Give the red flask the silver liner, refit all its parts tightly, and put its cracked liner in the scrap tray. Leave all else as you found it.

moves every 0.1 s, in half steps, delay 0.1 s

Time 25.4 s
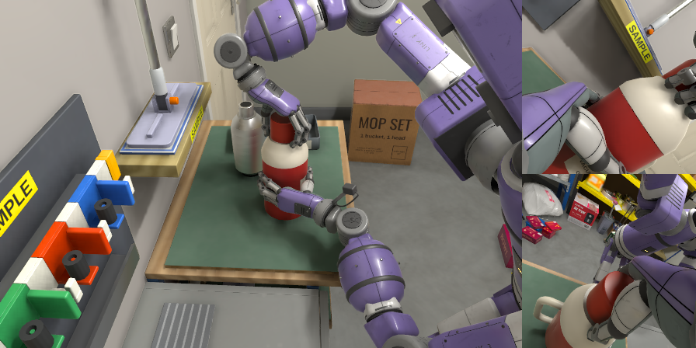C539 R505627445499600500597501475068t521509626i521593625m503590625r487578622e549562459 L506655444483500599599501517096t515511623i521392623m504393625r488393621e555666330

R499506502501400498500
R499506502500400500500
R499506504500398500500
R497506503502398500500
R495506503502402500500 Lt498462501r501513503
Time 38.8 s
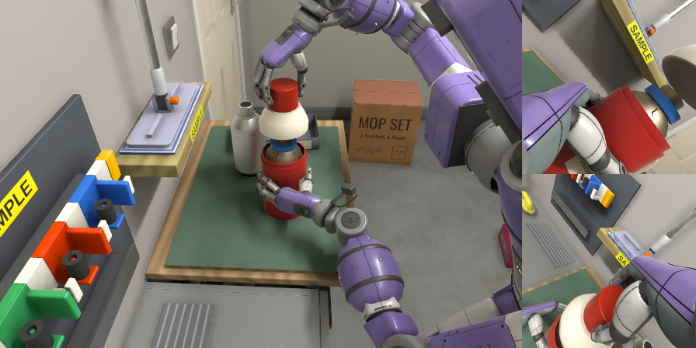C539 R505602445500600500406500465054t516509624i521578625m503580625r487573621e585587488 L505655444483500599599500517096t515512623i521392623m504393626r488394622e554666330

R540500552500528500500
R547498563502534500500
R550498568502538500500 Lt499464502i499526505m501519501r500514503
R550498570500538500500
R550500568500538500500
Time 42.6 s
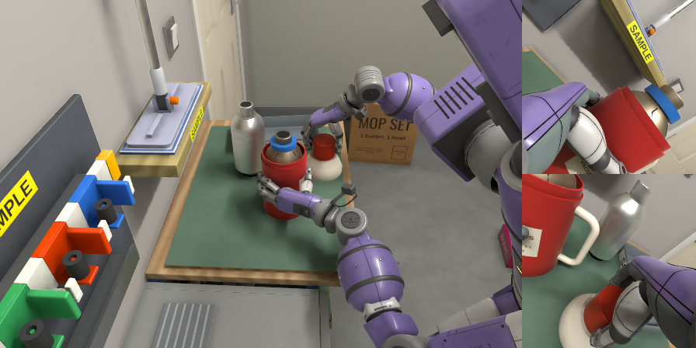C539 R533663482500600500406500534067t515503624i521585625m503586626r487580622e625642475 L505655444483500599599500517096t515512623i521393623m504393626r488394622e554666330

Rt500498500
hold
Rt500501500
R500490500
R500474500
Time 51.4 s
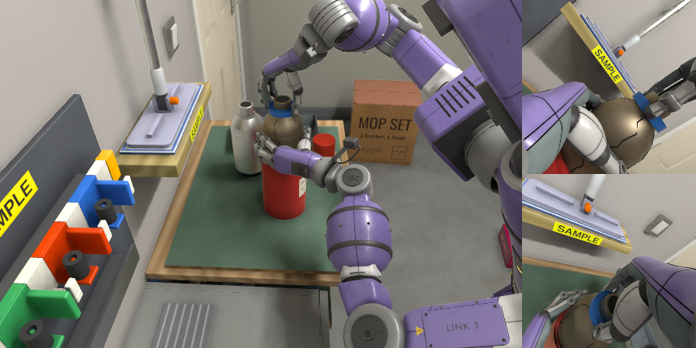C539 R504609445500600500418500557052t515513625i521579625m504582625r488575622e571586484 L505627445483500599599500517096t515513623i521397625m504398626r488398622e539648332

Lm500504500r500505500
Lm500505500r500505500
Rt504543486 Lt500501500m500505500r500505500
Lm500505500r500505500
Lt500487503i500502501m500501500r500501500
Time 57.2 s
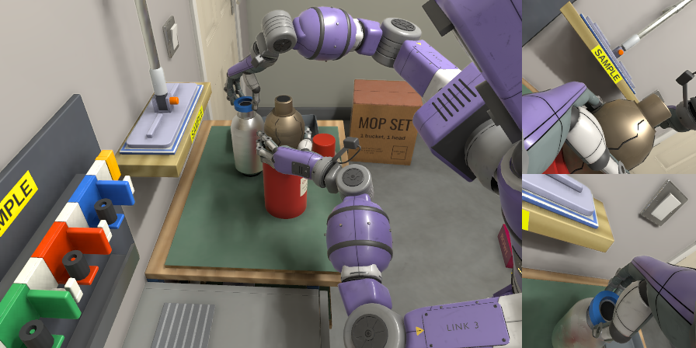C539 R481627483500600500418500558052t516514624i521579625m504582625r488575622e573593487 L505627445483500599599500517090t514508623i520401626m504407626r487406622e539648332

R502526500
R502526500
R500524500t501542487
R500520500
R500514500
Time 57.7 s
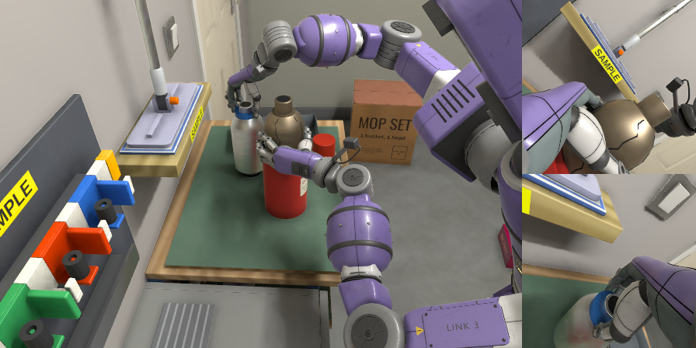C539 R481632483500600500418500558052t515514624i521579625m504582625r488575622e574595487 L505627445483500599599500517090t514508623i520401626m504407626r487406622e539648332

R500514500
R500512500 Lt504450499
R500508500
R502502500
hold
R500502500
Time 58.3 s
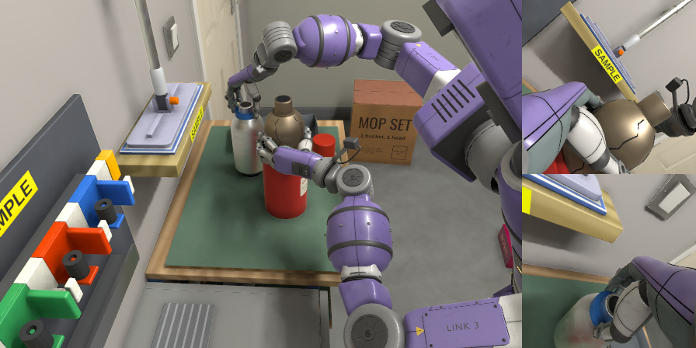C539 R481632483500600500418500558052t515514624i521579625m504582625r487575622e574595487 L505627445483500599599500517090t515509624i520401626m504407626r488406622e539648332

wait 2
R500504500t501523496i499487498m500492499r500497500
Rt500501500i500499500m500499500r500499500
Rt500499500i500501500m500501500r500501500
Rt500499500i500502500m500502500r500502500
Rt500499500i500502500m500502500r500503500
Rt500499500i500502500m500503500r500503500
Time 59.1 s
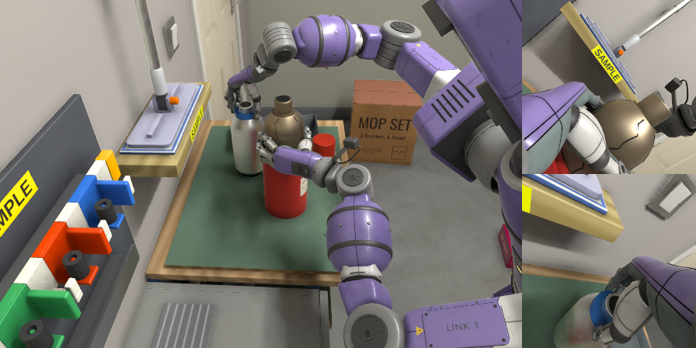C539 R481633483500600500418500558057t515510624i521581625m504584625r487577622e574595487 L505627445483500599599500517090t515509624i520401626m504407626r488406622e539648332

Rt500492499i500508500m500508500r500510500
Rt500491500i500510500m500510500r500513500
Rt500494500i500506500m500506500
Rm500501500
R500490500t500501500m500497500
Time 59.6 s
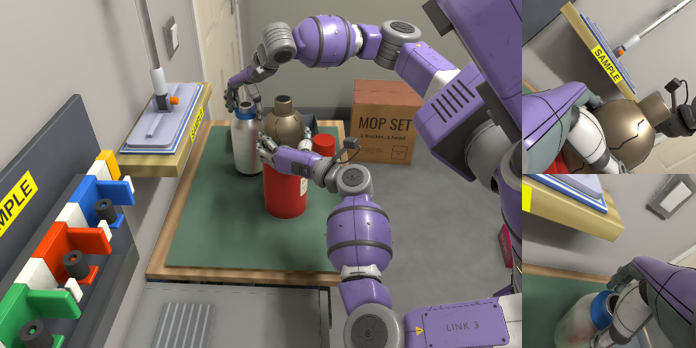C539 R481633483500600500418500558075t515502624i522591625m504593626r487591622e574595487 L505627445483500599599500517090t515509624i520401626m504407626r488406622e539648332

R500476500
R500460500
R502448500e495490497
R504440493e493488496
R512438483e497488497
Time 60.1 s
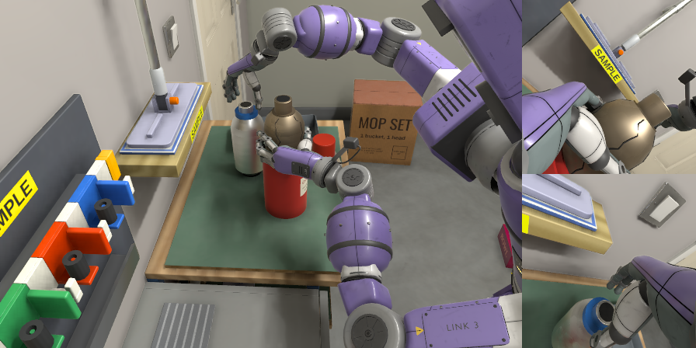C539 R481624483500600500418500558073t515503624i522591625m504591626r487591622e573593487 L505627445483500599599500517090t515509624i520401626m504407626r488406622e539648332

R520436466 Li500519503
R531434449
R538434439 L502498500
R540438438500500500500
R540442436
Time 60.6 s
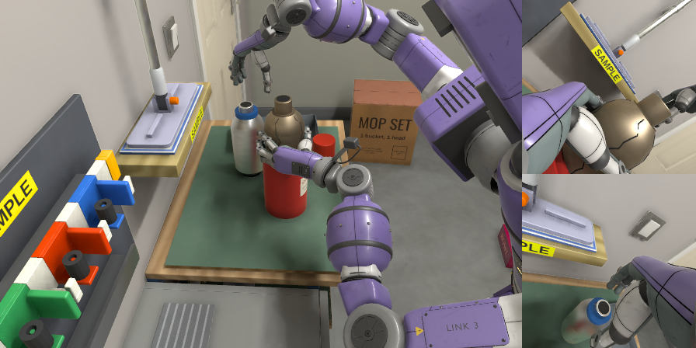C539 R489607472500600500418500558073t515503624i522591625m504591626r487591622e573589486 L505627445483500599599500517089t515508624i520402627m504407626r488406622e539649332

R543450432
R546466427
R547482422
R546492427e492486494
R540498436
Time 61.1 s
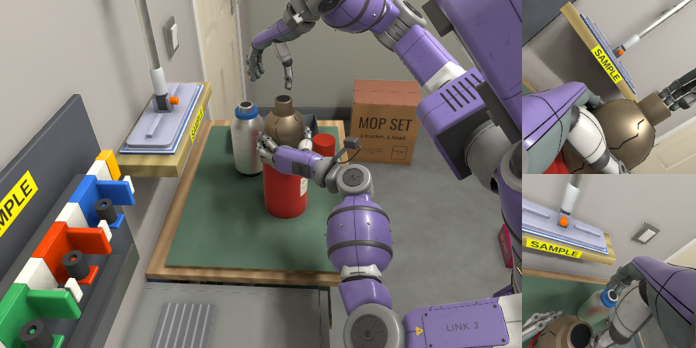C539 R500597453499600500418499558073t515503624i522591625m504590626r487591622e573582484 L505627445483500599599500517089t515508624i520402627m504407626r488406622e539649332

R527500458
R512500481
hold
hold
R500518498t500504500i499497500m500497500r500497500
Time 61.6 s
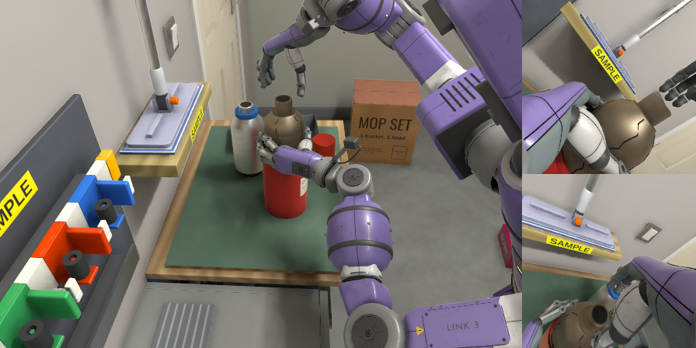C539 R505597446500600500418500558073t515503624i522591625m504590626r487591622e571580483 L505627445483500599599500517089t515508624i520402627m504407626r488406622e539648332

R500536498t500509500i499492500m500492500r500492500
R500544500t500512500i500488500m500488500r500488500
R500540500t501505500i500498500m500499500r500494500
R500526500t501518498i500491499m500496499r500495500
Rt500502500i500496500m500496500
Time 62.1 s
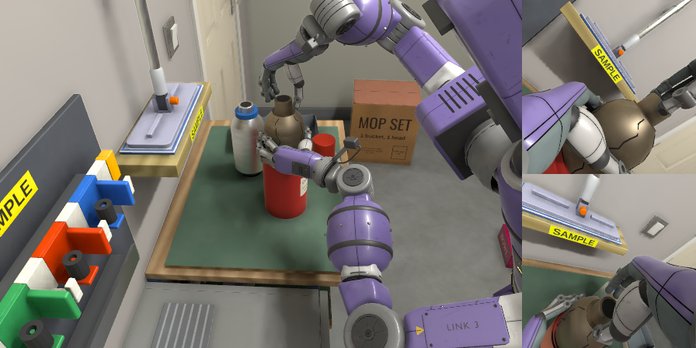C539 R505606446500600500418500558054t515514624i521582626m504583626r487581622e572584484 L505627445483500599599500517089t515508624i520402627m504407626r488406622e539648332

Rt500507499i500494499m500495499
Rt500495501i500501500m500498500
Rt500500501i500498500m500498500r500497500 Lt502450498i500517502
Rt500502501i500496501m500496501r500495500
Rt500504500m500495500r500495500
Rt500505500i500495500m500495500r500495500
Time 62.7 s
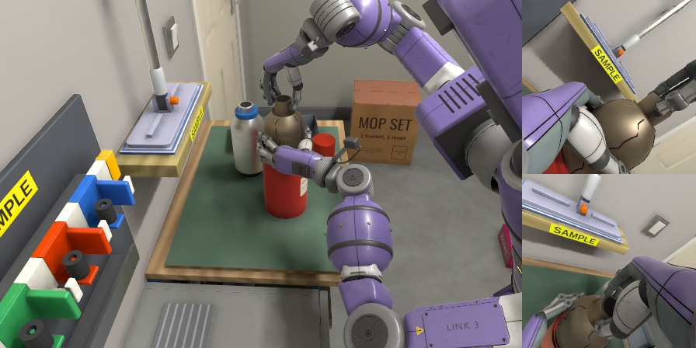C539 R505607446500600500418500558039t515520625i521573626m504575626r487575622e573584484 L505627445483500599599500517090t515508624i521401626m504407626r488406622e539648332

Rt500500499i500494500m500495500r500494500
Ri500494500m500495500r500494500
Rt500502500i500499500m500499500r500494500
Rt501519497i500493498m500497499
Rt503534489i499484494m500493497
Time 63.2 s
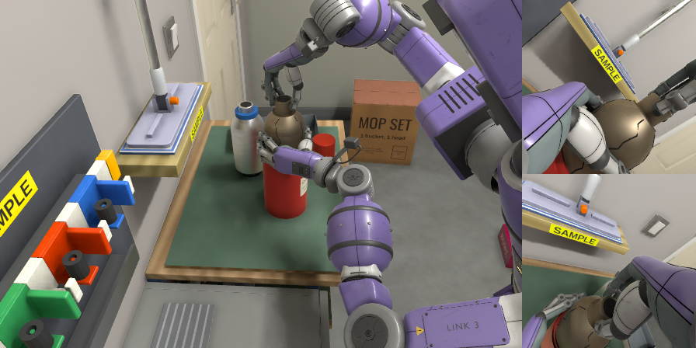C539 R505606446500600500418500558034t515521624i521569626m504570626r487566622e573584484 L505627445483500599599500517090t514508624i521401626m504407626r488406622e539648332

Rt505542482i499477491m501488495
Rt505540483i499476491
Ri499474491m501485495r500499500
Rt504536485i499476492m501486495
Rt503528490i499481494m501489496
hold
Lt501463501i500514502m500510499r500505501
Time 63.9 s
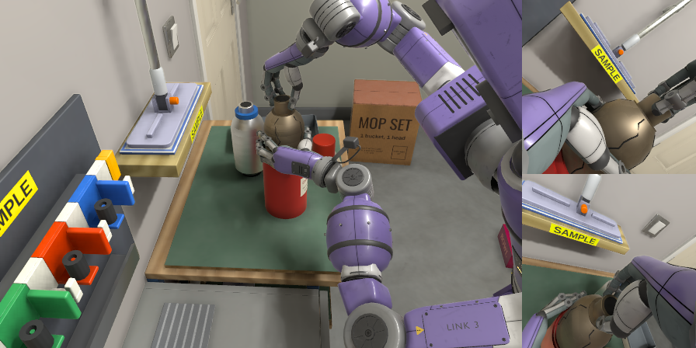C539 R505607446500600500418500558030t515525624i522569625m504571625r487564622e573584485 L505627445483500599599500517090t515508624i521401626m504406626r488406622e539648332

Lt500488502i500504501m500503500r500502500
Lt500501500i500499500m500499500r500499500
Rt504532488i499479493m500488496 Lt500501500m500499500
Rt503528491i499481495m500489497 Lt500501500i500498499m500498500r500498500
Lt500501500i500497499m500498500r500498500
Lt501503499i500492497m500493500r500493500
Lt501509496i501484492m500485497r500485497
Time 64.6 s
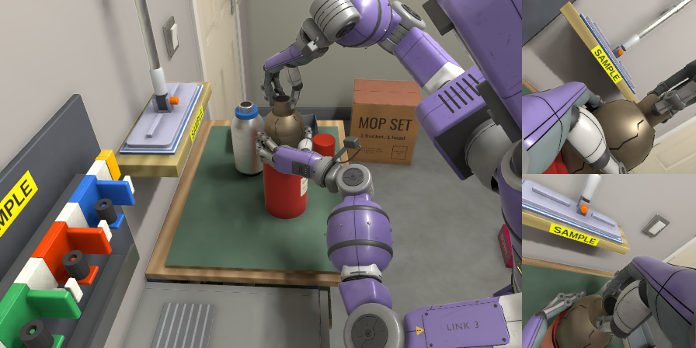C539 R505607446500600500418500558030t515525624i522569626m503571626r487564622e573584485 L505627445483500599599500517096t514512623i520399626m503404626r487404622e539648332

Lt501512494i501479487m501483494r500482493
Lt502513492i500481487m501486492r500483491
Lt499507495i500488491m500489493r500490494
Li500498498r500494496
Lt499501499i500503502
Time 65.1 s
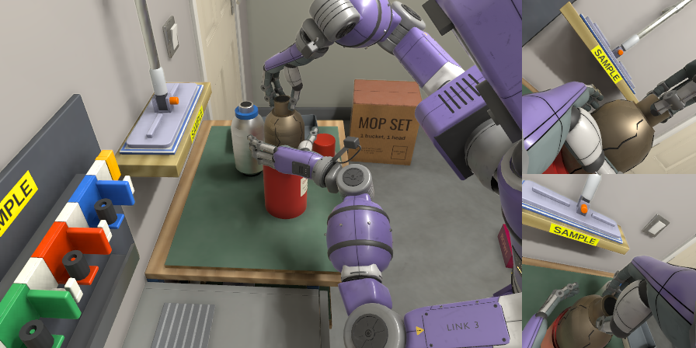C539 R505607446500600500418500558030t515525624i522569626m503571626r487564622e573584485 L505627445483500599599500517096t516527615i521376612m504382618r487381614e539648332

Li500505503
hold
Li500501501
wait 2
R502496500
R500484498
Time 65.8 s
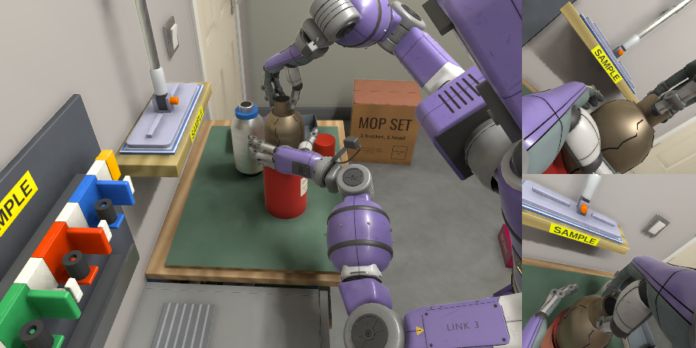C539 R505607446500600500418500558030t515525624i522569626m503571626r487564622e573584485 L505627445483500599599500517096t515527614i521379615m504379616r487378612e539648332

R500468498
R500452498
R500442498t504531489i498480493m501488495 L500502498
R500436498t505534487i498478492m501487495 L503514495
R500438498t505538484i498476491m501486494e502458483 L506532490
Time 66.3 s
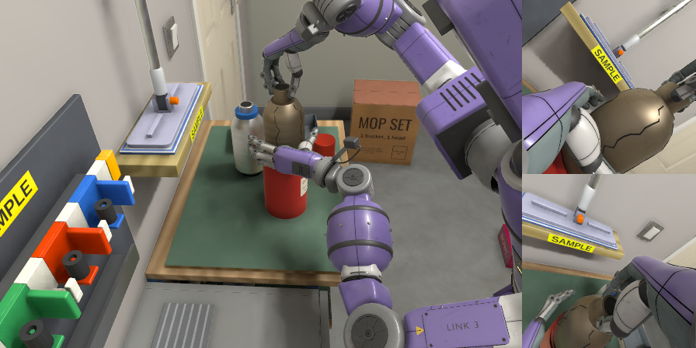C539 R505598445500600500418500558030t515525624i522569626m503571626r487564622e572580483 L505627445483500599599500517096t515527614i521379615m504379616r487378612e539648331

R500438498t504540483i498475491e510452481 L506556492e517530487
R500438498e513448478 L503574495e524534490
R500448498e512454481 L500584500e529538493
R500460498e513464484 L500586500e532538496
R500478500 L500574500e528532497
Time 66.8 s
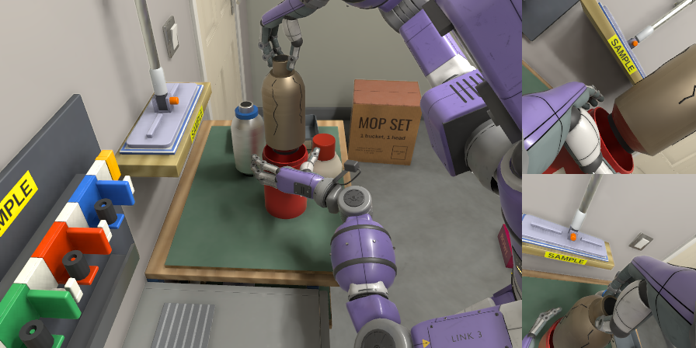C539 R505582445500600500418500558030t516525624i520569625m503570625r487564622e573568478 L506643444483500599599500517096t515527614i521379615m504379616r487378612e544656329

R500490500 L502560500e525524500
L500534500e513512501
hold
hold
hold
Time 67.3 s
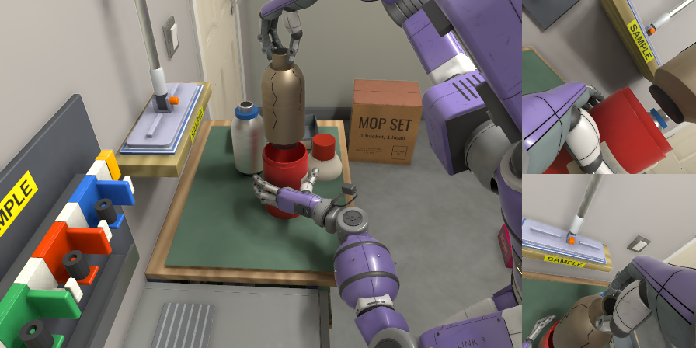C539 R505580445500600500418500558030t516525624i520569625m503570625r487564622e574565477 L506655444483500599599500517096t515527614i521379615m504379616r487378612e549661329

hold
R505498528500502500500t502539483m502486495e516504508 L502500501
R508498558500506500500e535508516 L503500505
R514498587500508500500e546512519 L504500507
R515498603500510500500e541524523 L504500507
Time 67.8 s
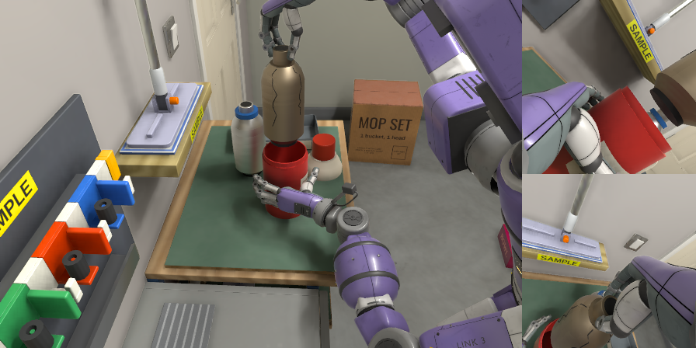C539 R505580451500600500420500559030t515525624i520569625m503570625r487564622e578566478 L506655444483500599599500517096t515527614i521379615m504379616r487378612e549661329

R517498609500510500500e529538526 L501500504
R516500614502512500500
R511500611502512500500
R505498612502512500500
R501498611502510500500
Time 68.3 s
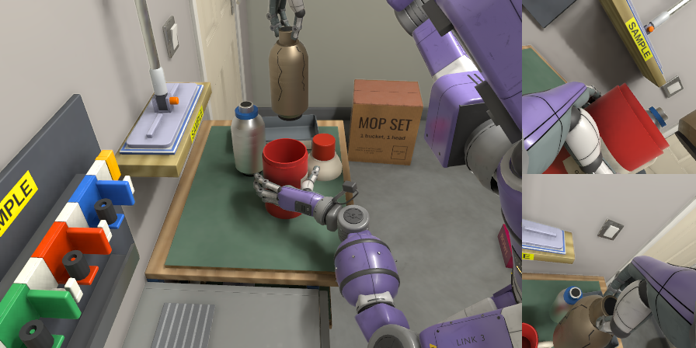C539 R509580479500600499426500567030t515525624i520569626m503570625r487564622e585575484 L506655445483500599599500517096t515527614i521379615m504379616r487378612e549661330

R496498614502510500500
R493498613502510501500
R493500611502512501500
R495506602502512500500
R493518588502510500500
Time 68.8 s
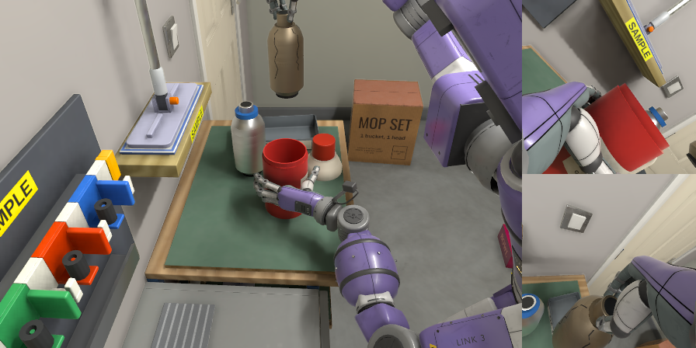C539 R508580509500600499432501574030t515525624i520569626m503570625r487564622e584576485 L506655445483500599599500517096t515527614i521379615m504379616r487378612e549661330

R494542559e494530510
R496570534
R499590513
R499598502
R500600498
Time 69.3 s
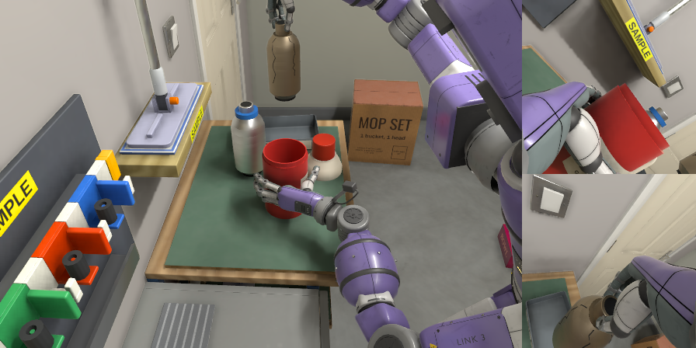C539 R507594523500600500436500576030t515525624i520569626m503570625r487564622e584586488 L506655445483500599599500517096t515527614i521379615m504379616r487378612e549661330

R500602498
R500602500
R500596500
R500574500e510558498
R500548500
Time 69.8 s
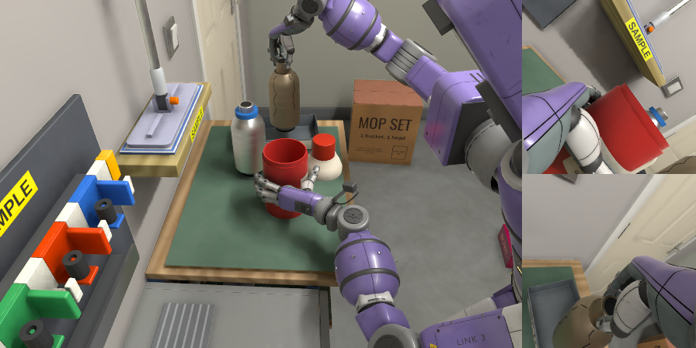C539 R507621523500600500436500577030t515525624i520569626m503570625r487564622e586611490 L506655445483500599599500517096t515527614i521379615m504379616r487378612e549661330

R502528500
R500516498
R500508498
hold
hold
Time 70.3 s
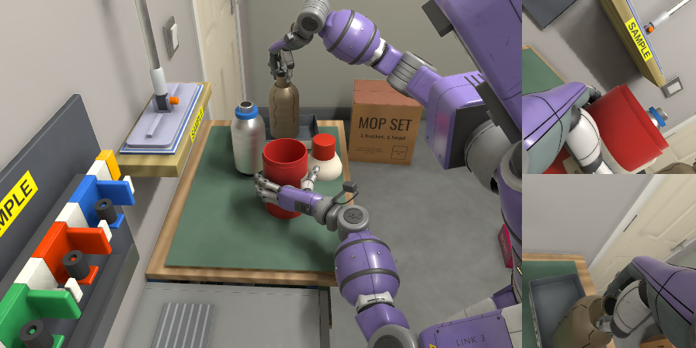C539 R507629523500600500436500576030t515525624i520569625m503570625r487564622e587616490 L506655445483500599599500517096t515527614i521379615m504379616r487378612e549661330

R500502502t501530489i500481494m501489496
Rt500511498i500493499m501496499
Rt500499500i500501500m500501500r500501500
Rt500499500i499501500m500501500r500502500
R500502500t500499500i499502500m500502500r500503500
Rt500499500i500502500m500502500r500503500
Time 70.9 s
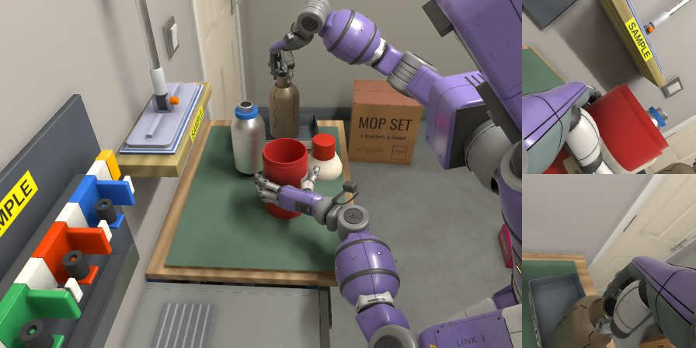C539 R507629523500600500436500576034t515522624i520570626m503572625r487565622e587616490 L506655445483500599599500517096t515527614i521379615m504379616r487378612e549661330

Rt501495500i500506500m500505500r500507500
Rt501489500i501510500m500510500r500512500
Rt500489500i501511500m501512500r500515500
Rt500493500m501507500
Rt500498500i500503500m501501500
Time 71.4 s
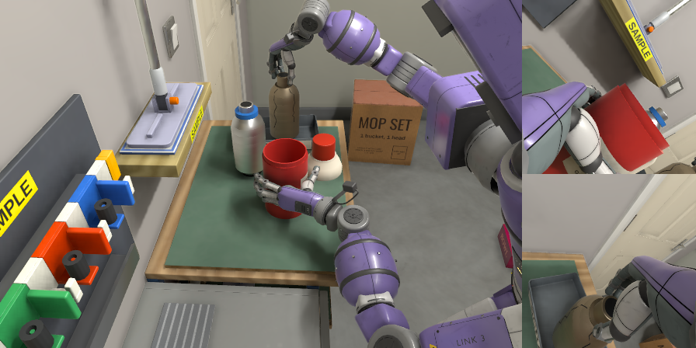C539 R507629523500600500436500576054t515512625i521581626m503582626r487579622e587616490 L506655445483500599599500517096t515527614i521379615m504379616r487378612e549661330

hold
R500498500
R500484500
R500468500
R500454498
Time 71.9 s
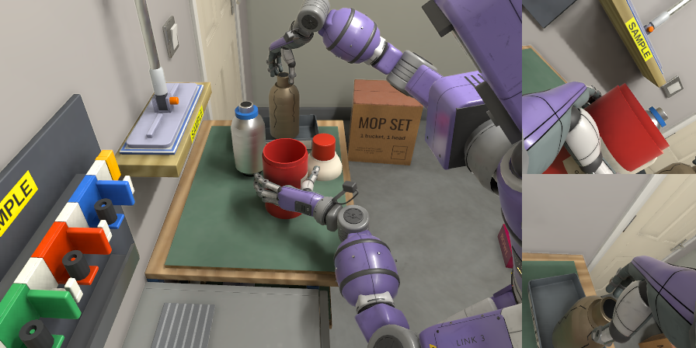C539 R507627523500600500436500577058t515510625i521584626m504583626r487584622e587615490 L506655445483500599599500517096t515527614i521379615m504379616r487378612e549661330

R496450491
R480464468500496500500
R463482443500490500500
R451498428500486500500
R445504419500484500500
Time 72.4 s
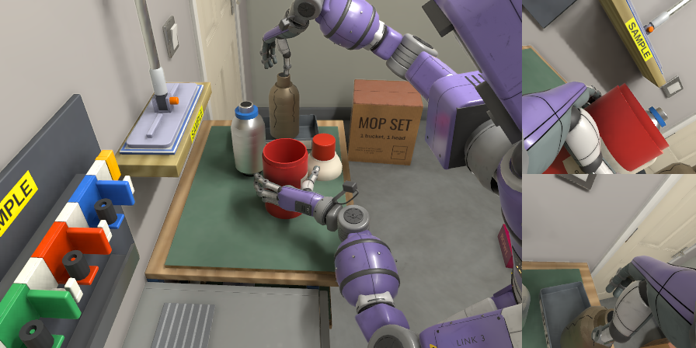C539 R502619515500600500432500573058t515510625i521584626m504583626r487584622e586605490 L506655445483500599599500517096t515527614i521379615m504379616r487378612e549661330

R444506415498482500500
R446506415498482500500
R446506417499484502500
R447506418500484502500
R453506429500486500500
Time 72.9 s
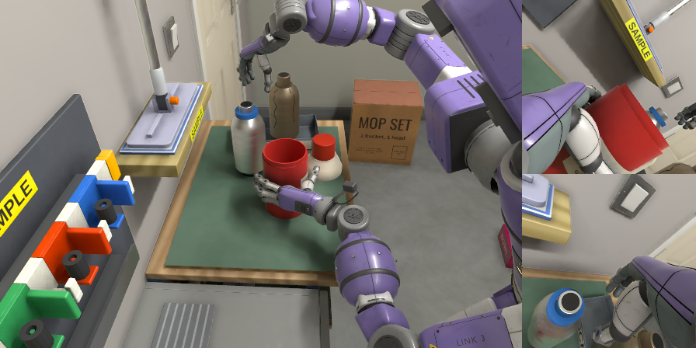C539 R486620491500600501421500561058t515510625i521584626m504583626r487584622e579586487 L506655445483500599599500517096t515527614i521379615m504379616r487378612e549661330

R464504447498490500500
R480502470
hold
R500500500
hold
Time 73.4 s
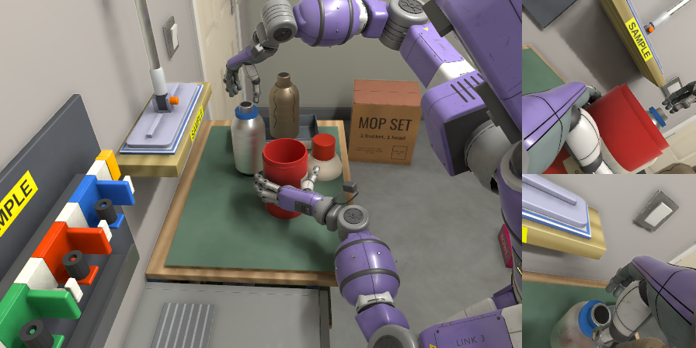C539 R482621483500600500418500558058t515510625i521584626m504583626r487584622e575581484 L506655445483500599599500517096t515527614i521379615m504379616r487378612e549661330

hold
hold
R500516500t500505500i500496500m500495500r500495500
R500530502
R500538502t500505500i500496500m500495500r500495500
R500534502m500499500
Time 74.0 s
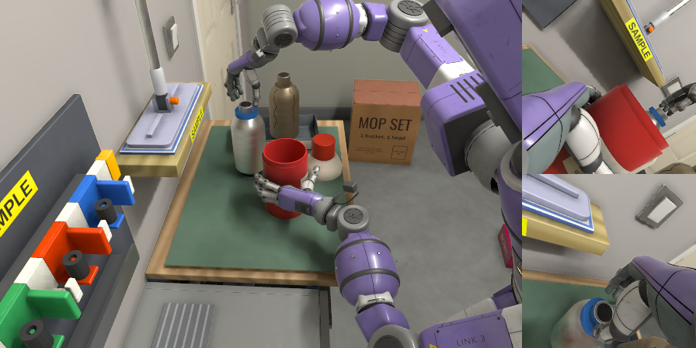C539 R482625484500600500418500558051t515514625i521580626m504579626r487579622e576583485 L506655445483500599599500517096t515527614i521379615m504379616r487378612e549661330

R500522500t500511499i500494499m500497499
Rt500502500i500498500m500499500
Rt500498500
Rm500501500
Rt500503500i500496500m500497500r500497500
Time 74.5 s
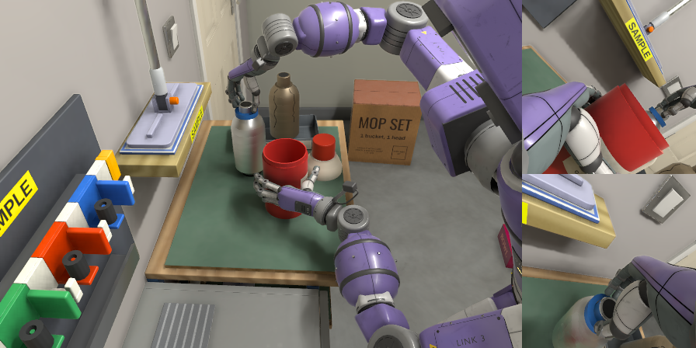C539 R481629484500600500418500558044t515518624i521577626m504577625r487578622e576584485 L506655445483500599599500517096t515527614i521379615m504379616r487378612e549661330

Ri500494500m500495500r500495500
Rt500505500i500494500m500495500r500494500
Rt500504500i500493500m500495500r500494500
Rt500504500i500493500m500495500r500494500
Rt500506499i500495499m500498500r500494500
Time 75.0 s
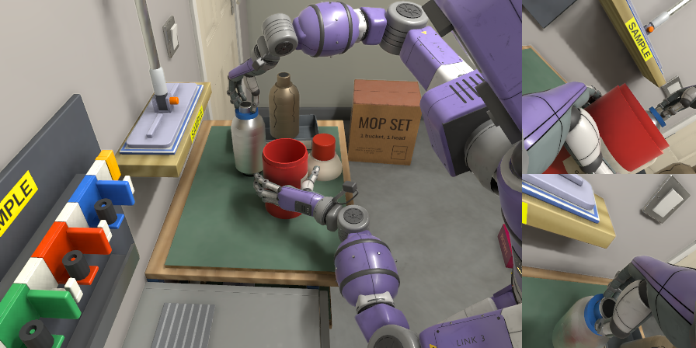C539 R481629484500600500418500558034t515521625i521570626m504571626r487570622e576584485 L506655445483500599599500517096t515527614i521379615m504379616r487378612e549661330

Rt502523494i500488496m500495498
Rt504537486i500480493m500491496
R500498500t504540482i499477491m500488495
R500486500t503533488i499479493m500487496r500498500
R501470498t502527491i499481494m501488496
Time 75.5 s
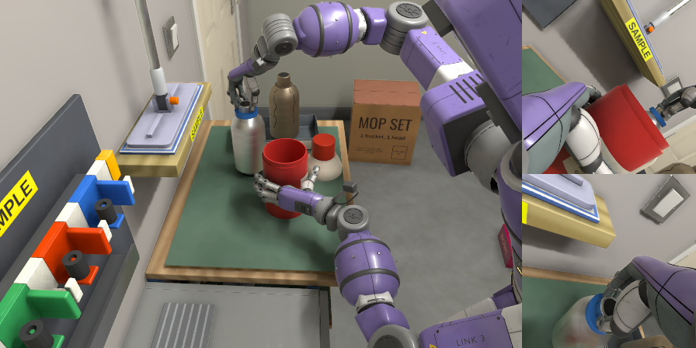C539 R482629484500600500418500558029t516526624i521569626m503572625r487565622e576584485 L506655445483500599599500517096t515527614i521379615m504379616r487378612e549661330

R506450484t503528490i499480494m501487496r500498500
R513432470t503529490e503480495
R517422459t503533487i498478493m501486496
R516420457t504537484i498476491m501485495
R513416468t505538483i498475490m501484494
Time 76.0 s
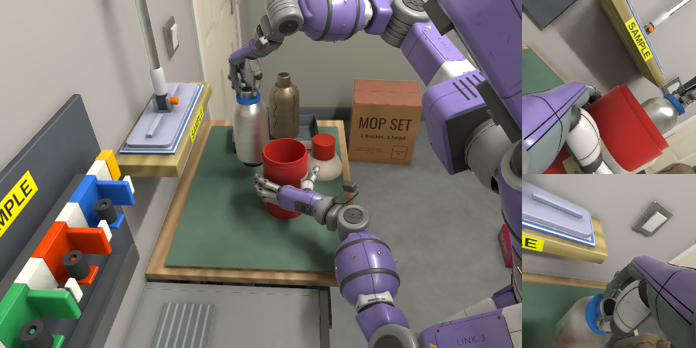C539 R484613477500600500418500558029t515526624i522568626m504571626r487563622e576580484 L506655445483500599599500517096t515527614i521379615m504379616r487378612e549661330

R509408479
R504402491
R501398496
R504408493
R510420483
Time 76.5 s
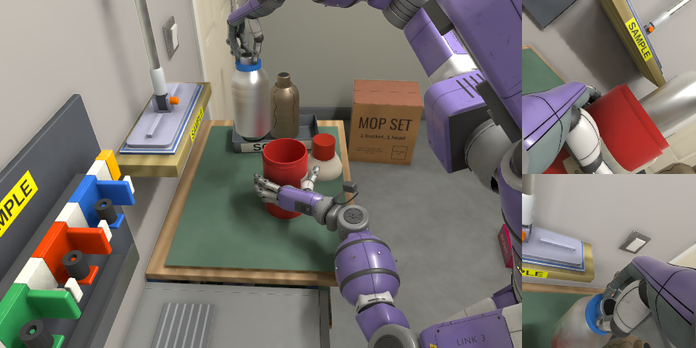C539 R486589473500600500418500558029t515526624i522568626m504571626r487563622e575567478 L506655445483500599599500517096t515527614i521379615m504379616r487378612e549661330

R521442468e502478485
R532466455
R543490442
R550502430
R553510425
